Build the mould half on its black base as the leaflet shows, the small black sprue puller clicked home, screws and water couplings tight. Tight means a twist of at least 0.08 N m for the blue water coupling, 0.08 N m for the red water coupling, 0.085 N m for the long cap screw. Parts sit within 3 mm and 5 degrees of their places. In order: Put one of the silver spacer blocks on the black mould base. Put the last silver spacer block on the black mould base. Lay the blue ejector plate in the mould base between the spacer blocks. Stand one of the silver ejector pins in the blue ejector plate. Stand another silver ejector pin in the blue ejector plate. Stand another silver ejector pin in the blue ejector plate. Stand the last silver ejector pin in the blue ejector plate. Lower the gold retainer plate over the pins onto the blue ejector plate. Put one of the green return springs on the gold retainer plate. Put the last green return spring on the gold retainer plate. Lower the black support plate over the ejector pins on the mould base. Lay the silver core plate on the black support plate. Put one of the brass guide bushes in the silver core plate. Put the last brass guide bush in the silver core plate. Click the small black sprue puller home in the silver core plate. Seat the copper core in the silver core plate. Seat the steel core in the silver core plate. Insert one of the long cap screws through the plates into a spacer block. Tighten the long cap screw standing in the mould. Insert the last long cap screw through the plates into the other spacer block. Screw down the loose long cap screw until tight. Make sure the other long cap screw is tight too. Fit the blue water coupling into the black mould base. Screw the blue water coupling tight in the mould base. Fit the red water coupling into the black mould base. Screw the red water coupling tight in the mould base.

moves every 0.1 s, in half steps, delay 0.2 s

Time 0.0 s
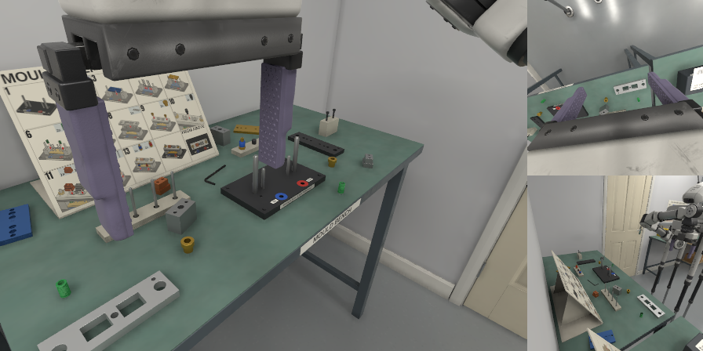C531 R492531292499600500428499431110e559498349

hold
B503499500
B512498500
B524496500
B537494500
B548491500
B557490500
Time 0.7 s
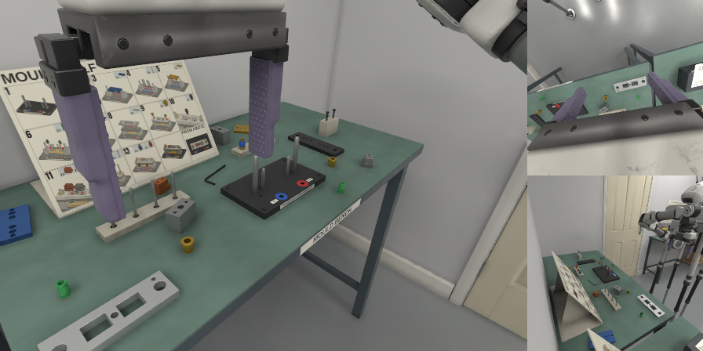C531 R489531297499600500428499431110e556498352

B563489500
B566488500
B567488500
B566488500
B563489500
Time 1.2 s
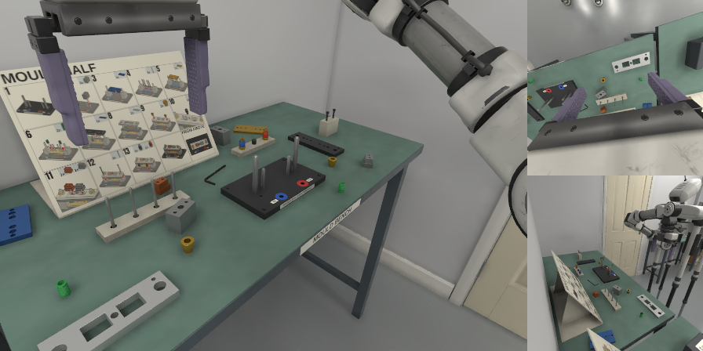C531 R471531323499600500428499431110e540498377

B556490501
B548491501
B538493500
B526495500
B514498500
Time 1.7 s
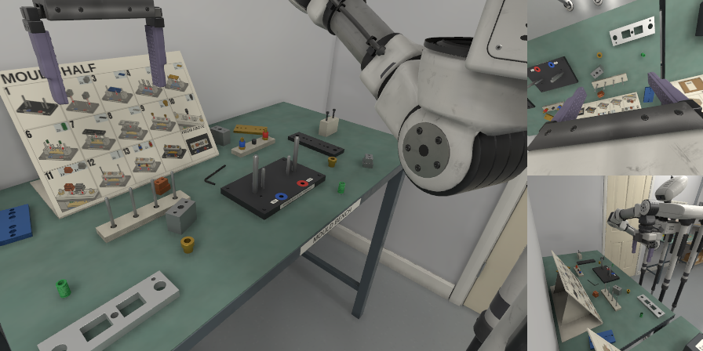C531 R454531347499600499428499430110e522498402

hold
hold
hold
hold
hold
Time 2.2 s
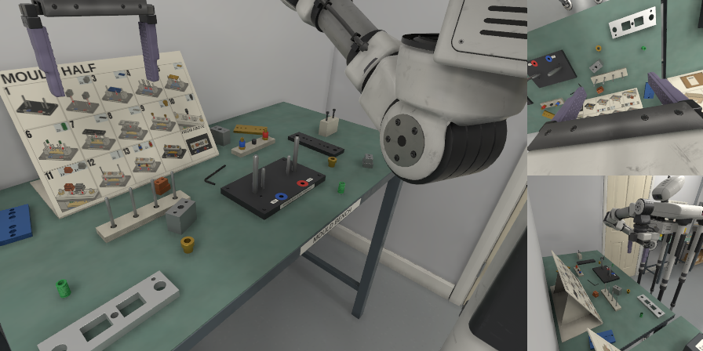C531 R451531351499600500428499430110e518498408

hold
hold
R509510511500496500500
R518524524500492500500
R527550535500482500500
R530574539500472500500
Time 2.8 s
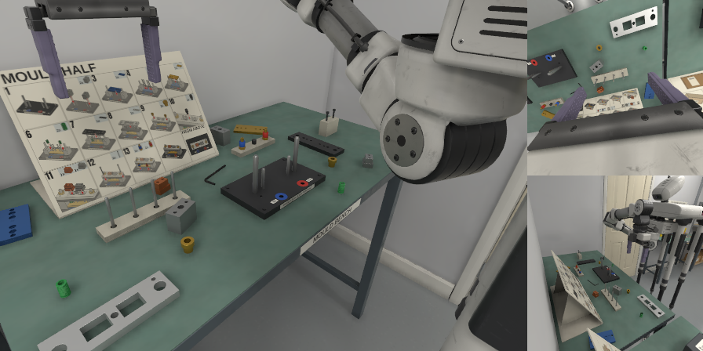C531 R452532353499600500429499429110e519498409

R534590544500470498500
R535594546500472498500
R535594546500472498500e559546534
R536592544500470500500e564528525
R532584540500474500500e554528520
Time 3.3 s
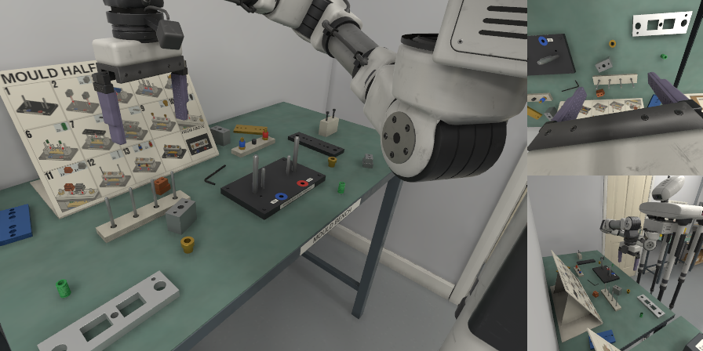C531 R461555365500600500450500414110e531514420

R525574531500480500500
R514556520
R507538509
R504518502
hold
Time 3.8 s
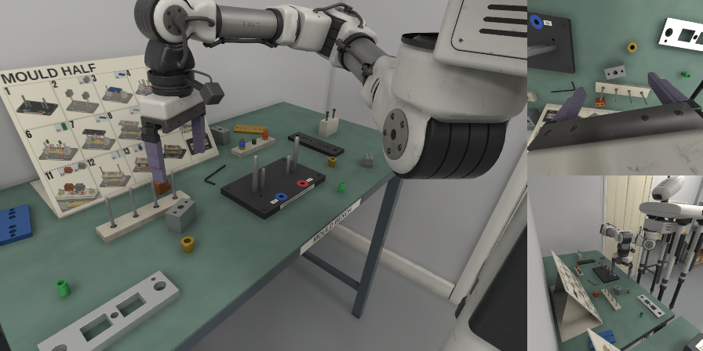C531 R466572372500600500463500407110e540522424

R500500502
hold
hold
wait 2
R496508502
R491522505
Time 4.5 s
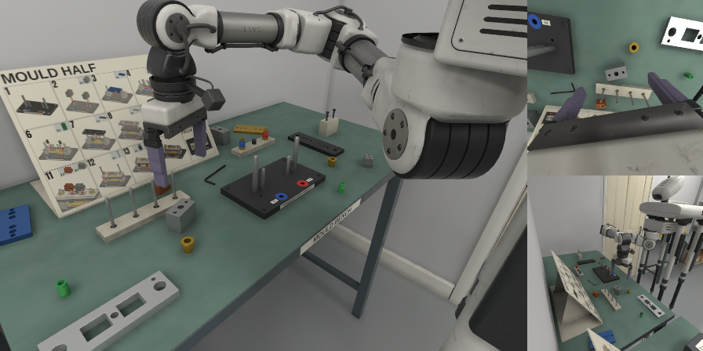C531 R466573372500600500462500407110e540522424

R487544507
R485562509
R487566507
R491560505
R496544504500500500500
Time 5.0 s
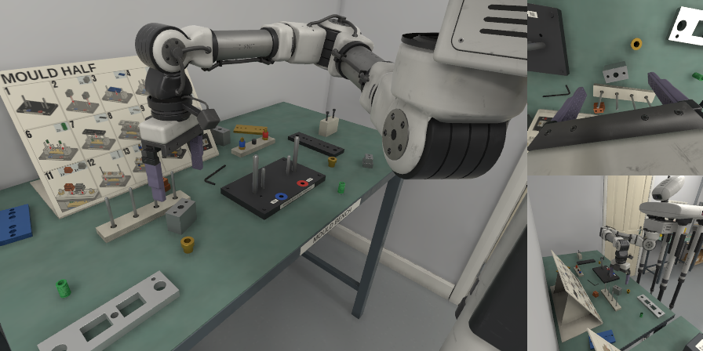C531 R464583374500600500462500407110e539526425

R498528502
R498514500
hold
hold
hold
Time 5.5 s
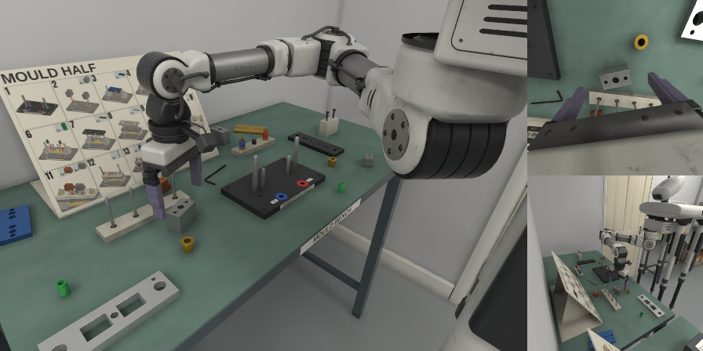C531 R463591374500600500462500407110e538531425

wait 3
R500516500500500500462
R502530500
R502538500
R502536500
R500528500
R500520500
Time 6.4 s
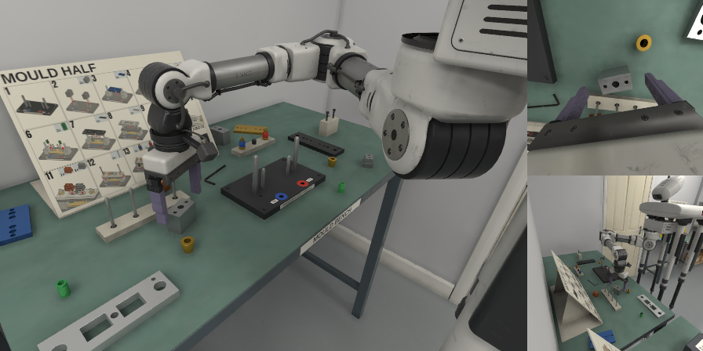C531 R463597374500600500462500407086e538534425

hold
hold
R500500500
hold
R500500500500500500460
R500500500500500500460
R500500500500500500460
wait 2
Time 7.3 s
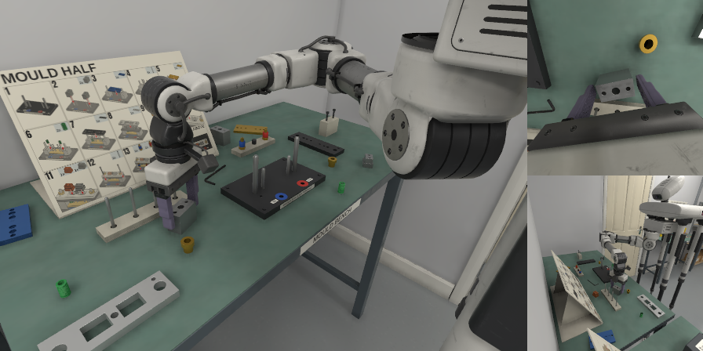C531 R463600374500600500462500407072e538536425

R500500500500500500460
R500500500500500500490
R500500500500500500490
R500500500500500500490
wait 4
R508480505
R515460510
R521454514500510500500
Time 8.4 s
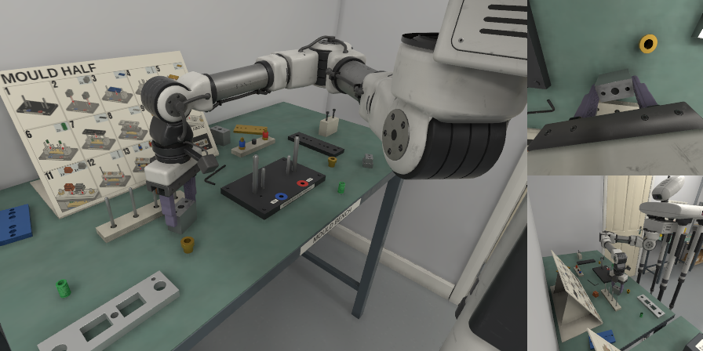C531 R463600374500600500462500407056e538536425

R521460514500522500500
R517472512500532500500
R515478510500538500500
R515482510500540500500
R517480512500538500500
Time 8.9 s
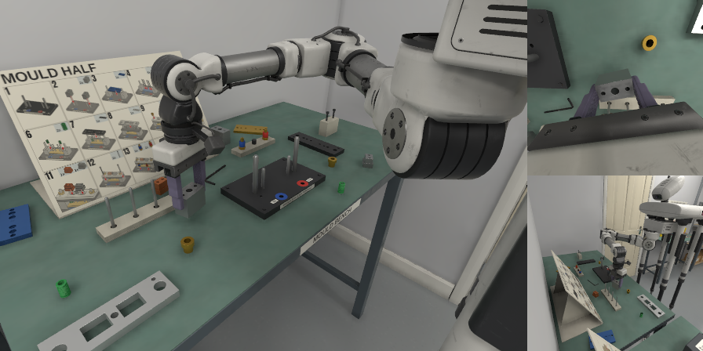C531 R467592377500600500450500413056e544531426

R519478514500538500500
R522474516500538500500
R524474517500538498500
R524474517500538498500e530490499
R524474517500538500500
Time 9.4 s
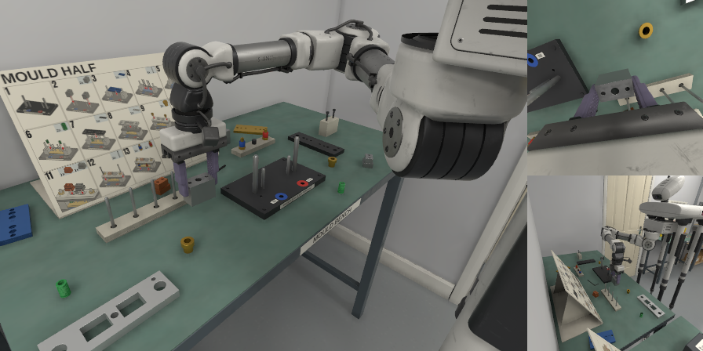C531 R472587381500600499424499436056e551528426

R524474517500538500500
R526474517500540500500
R526474517500540500500
R524474517502538500500
R524474517502538500500
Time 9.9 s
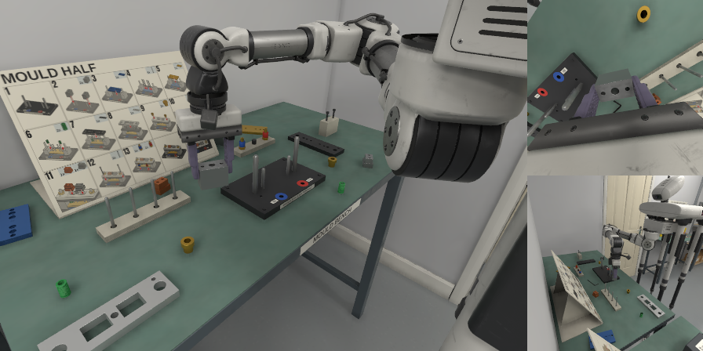C531 R478581385500600499406500465056e560524426

R522474516500538500500
R522476516500538500500
R521478514500538498500
R519480512500538500500
R517482512500538500500
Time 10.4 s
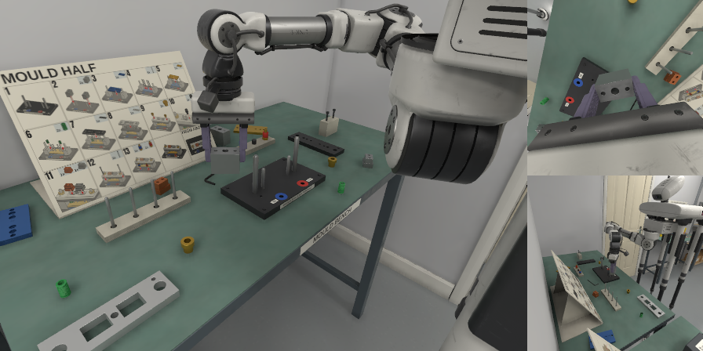C531 R484576389500600499400500499056e569520424

R517484512500538500500
R517484510500538500500
R515484510500540500500
R515486510500540500500
R513486509500538500500
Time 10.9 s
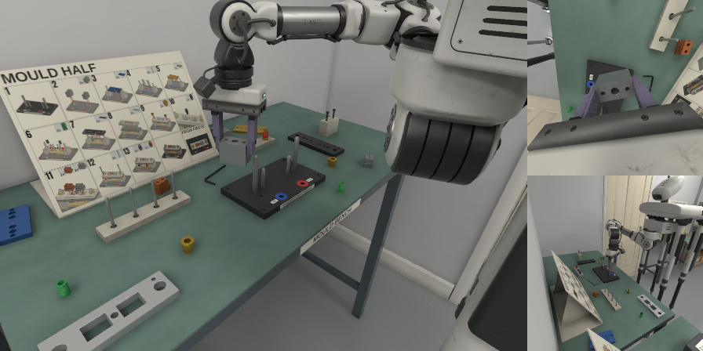C531 R489572393500600499407500536056e576515421

R513488507500538500500
R513488509500538498500
R524484517500528498500
R536484524500514500500
R534494522
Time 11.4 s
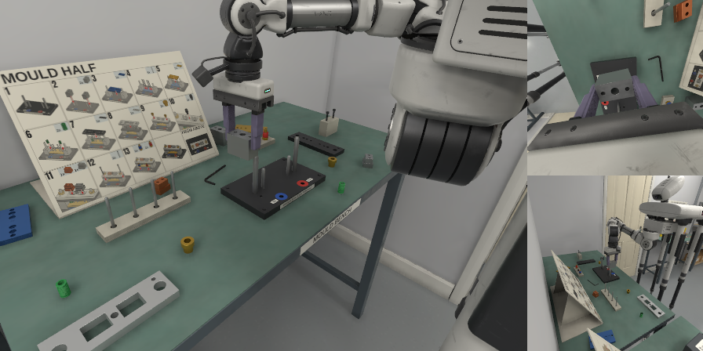C531 R492569395500600499423500563056e580511419

R523508514500502500500
R509510507
hold
hold
R500496500
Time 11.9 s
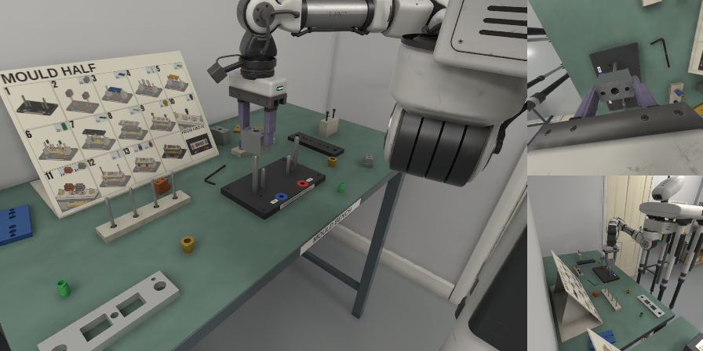C531 R499570399500600499427501569056e588512416

hold
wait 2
R500498500502500502500
R502502500502500504500
R502508500
R502512498
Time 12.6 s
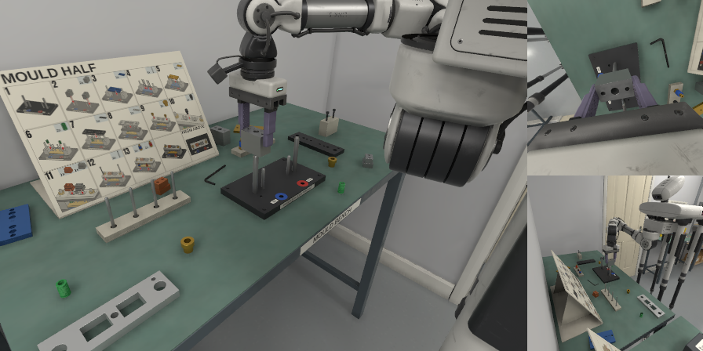C531 R499570399499600500427499568056e588512416

R500516498
R500520498
R500528500
R500538500
R500546500
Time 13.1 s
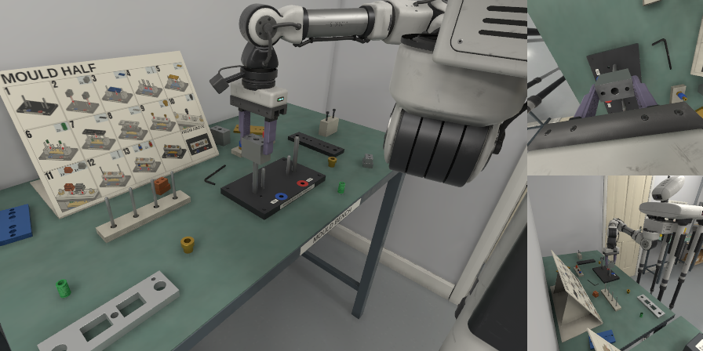C531 R499576399498600500427499569056e589515417

R500548500
R500548498
R500548498
R500546498
R500540500
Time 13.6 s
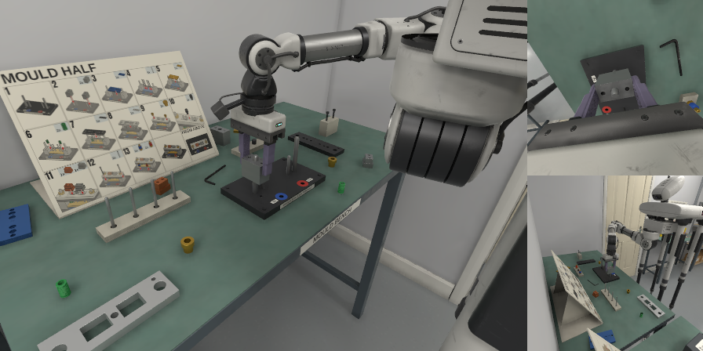C531 R499589399498600500427499569056e588521419

R500528500
R500518500
hold
hold
hold
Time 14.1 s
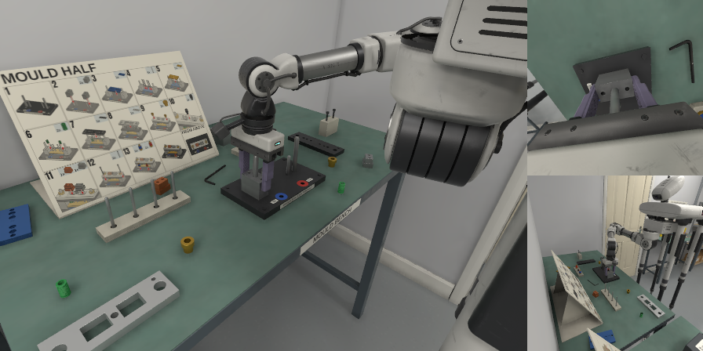C531 R499596399498600500427499568056e587525420

R500500498498500502510
R500500498498500502509
hold
R500502500500500500500
hold
R500500500
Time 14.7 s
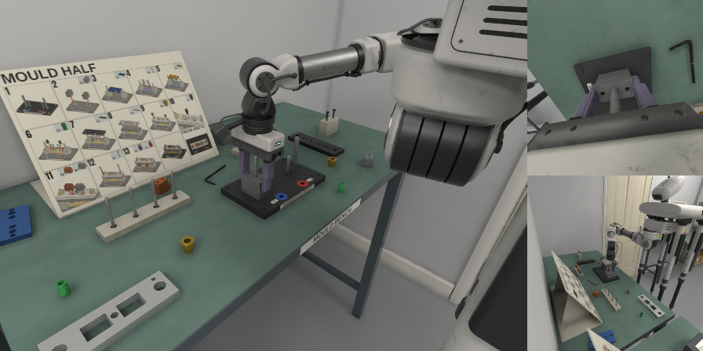C531 R499596399498600499427499569056e588525420

hold
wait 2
R500476500500500500507
R500448500
R497418506
R494404516500504500500
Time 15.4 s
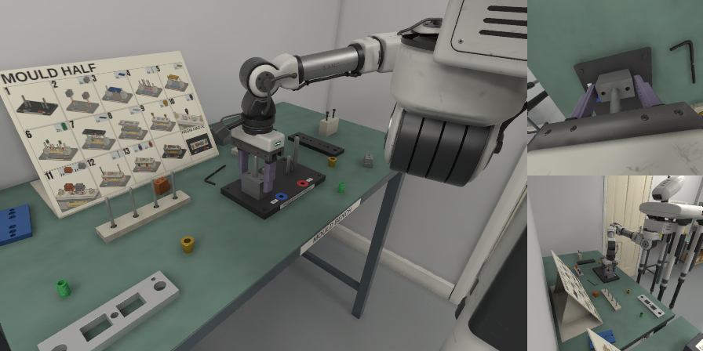C531 R499593399498600499427499568065e588522419

R489410529500524500500
R483428545500550500500
R477454564500578500500
R472474578500598498500
R469488589500608498500
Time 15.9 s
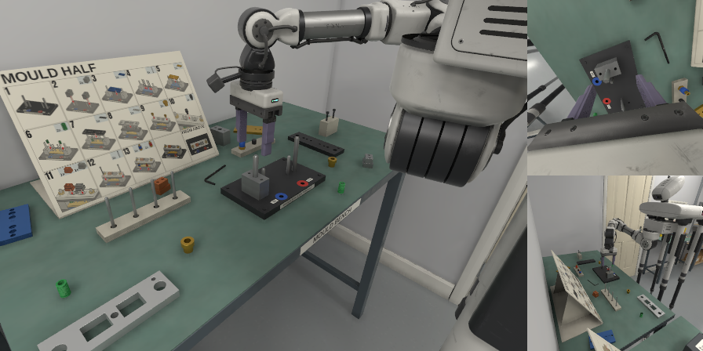C531 R497574405497600500440499580072e588513417

R464490595500610500500e464504514
R466492597500612500500e464516518
R466492597500612500500e458504514
R466492599502610500500
R464490597502610500500e447492511
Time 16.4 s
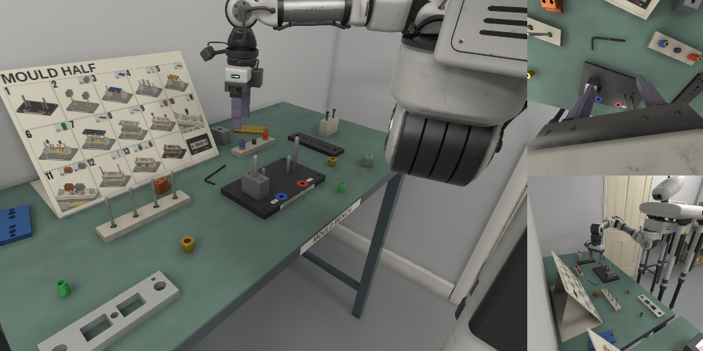C531 R489569427498600500528501596072e580510418

R464490597500610500500e446514517
R464494597500610500500e440518516
R466496599500610500500e432508511
R466494597502612500500e429500507
R469502583502612500500
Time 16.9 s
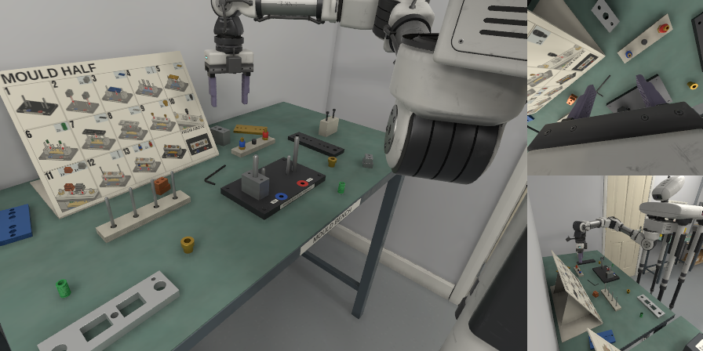C531 R480567452498600500595502530072e566510422

R475518568500604500500
R480552554500572500500
R486584543502536500500
R491598527502512500500
R494592516
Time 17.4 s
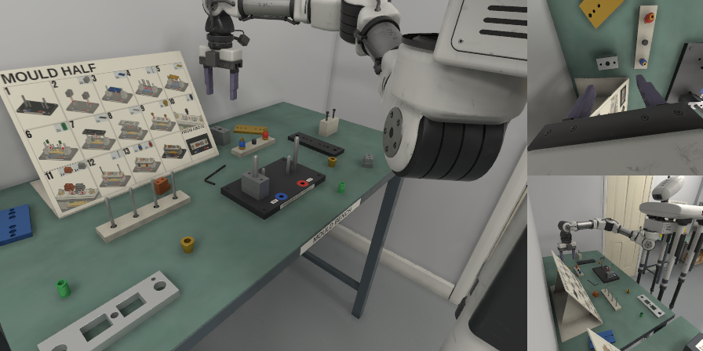C531 R472570471499600500583501445072e550513423

R497568506
R498544502
R500522500
hold
hold
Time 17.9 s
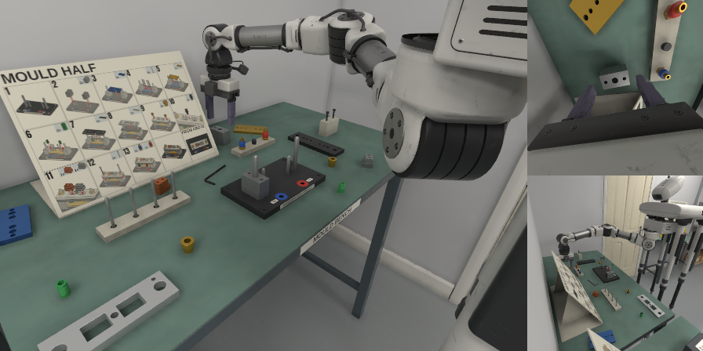C531 R471590475499600501580502440072e547523425

hold
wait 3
R496516498
R492532497498502498500
R492540497
R496536500500502500500
